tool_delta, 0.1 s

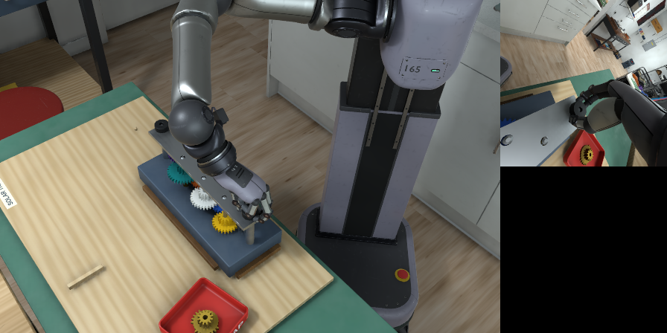R 3 721 560, -1 100 1, 89 2 -46, 22, tips 12 24 104, 21 58 105, 5 58 105, -8 35 48. Base. Camera 1730, 0 74 68, 100 -1 0

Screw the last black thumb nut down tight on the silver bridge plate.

R501501501499500561485t504523492i498487496m500486495r500501499 B500500500
